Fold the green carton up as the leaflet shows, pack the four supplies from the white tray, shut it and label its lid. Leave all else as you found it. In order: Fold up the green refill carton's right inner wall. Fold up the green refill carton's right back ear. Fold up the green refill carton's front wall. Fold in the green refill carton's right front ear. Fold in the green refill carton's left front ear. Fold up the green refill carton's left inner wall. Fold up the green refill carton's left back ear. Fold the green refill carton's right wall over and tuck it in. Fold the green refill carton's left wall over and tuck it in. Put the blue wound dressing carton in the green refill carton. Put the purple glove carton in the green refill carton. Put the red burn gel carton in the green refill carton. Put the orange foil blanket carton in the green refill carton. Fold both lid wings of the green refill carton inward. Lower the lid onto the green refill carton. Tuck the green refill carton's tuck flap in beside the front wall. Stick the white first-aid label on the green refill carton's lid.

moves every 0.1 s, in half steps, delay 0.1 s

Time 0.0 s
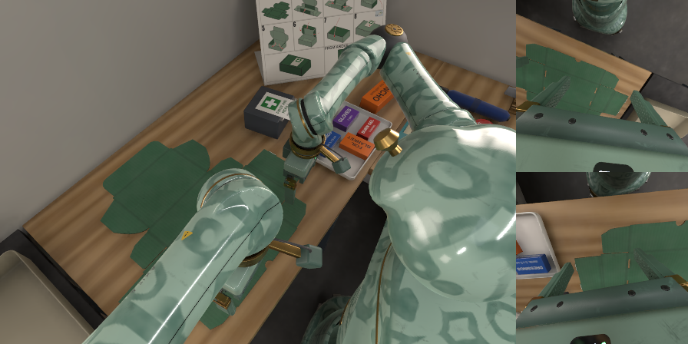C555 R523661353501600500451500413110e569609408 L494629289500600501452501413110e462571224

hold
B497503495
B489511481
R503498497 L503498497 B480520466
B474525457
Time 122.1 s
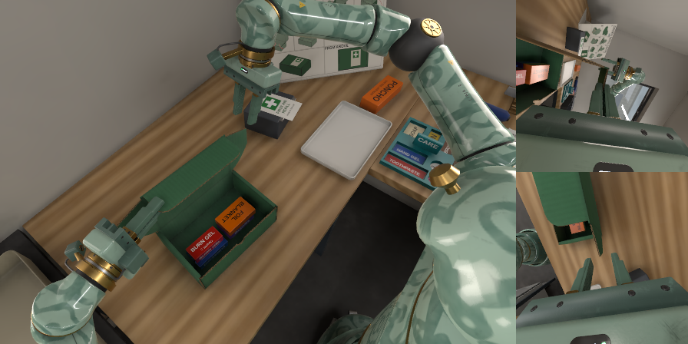C555 R490629374481596479428501570034e571590382 L453625321551497586504400494002e459655215

L497532508543500550500
L500514506509500513500
L503492500469498472532
L504482499448498452500
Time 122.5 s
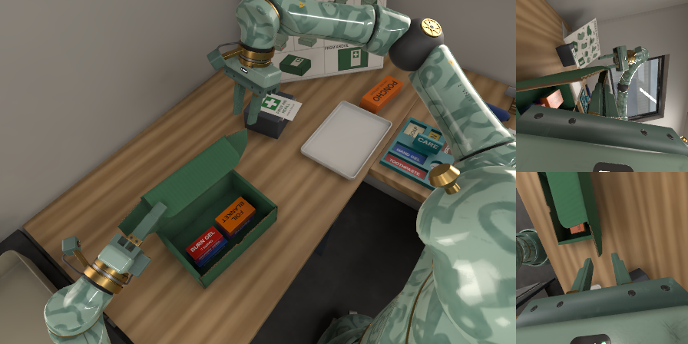C555 R490629374481596480428501569034e571590382 L453627321552491585524406475003e460657216

L501476499447500448500
L499476499447500448500
L496476496451498452500
L480482472470498479500
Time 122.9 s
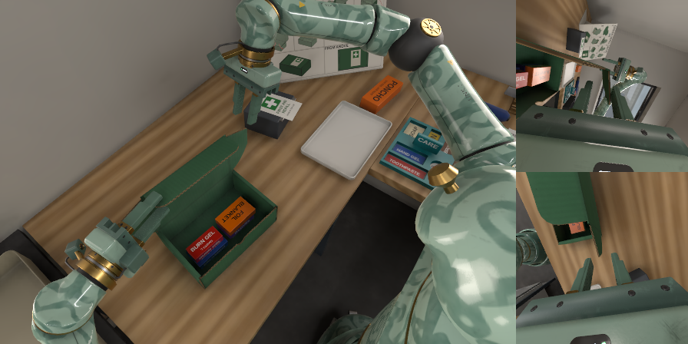C555 R490629374481596479428501570034e571590382 L453623322552504586487402513034e455647214

L467490446490502509500
L466494447500508538500
L475494463500512557500
L480492478500516565500
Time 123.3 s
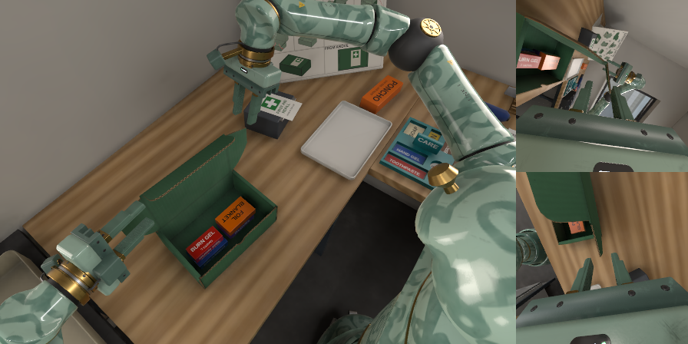C555 R490629374481596480428501569034e571590382 L448621313552515584493403521034e453642209

L478494479498520566500
L477492481498524566500
L475492482498526564500
L475490485499530561500
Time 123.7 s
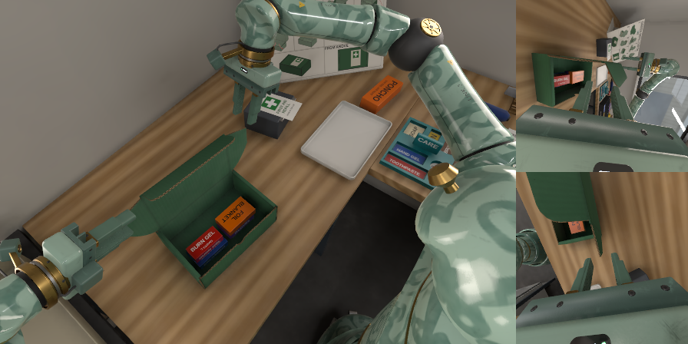C555 R490629374481596480428501570034e571590382 L442620308549543576548414518034e449626211

L474490486497534559500
L472490487496538558500
L472492487495540556500
L473496492492544553500
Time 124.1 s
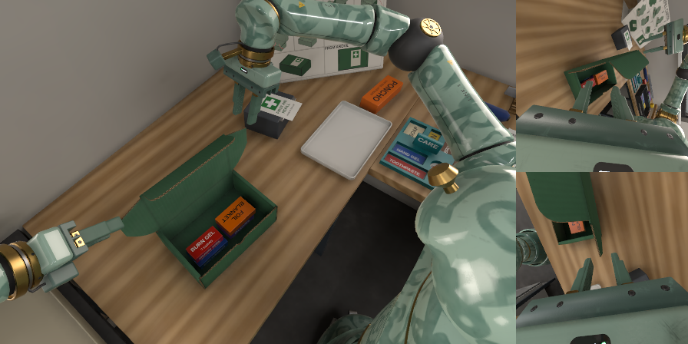C555 R490629374481596480428501570034e571590382 L437618306543565563583444502034e447613216

L473502497490546552500
L480508508491548549500
L488516514491552546500
L495520518488554543500
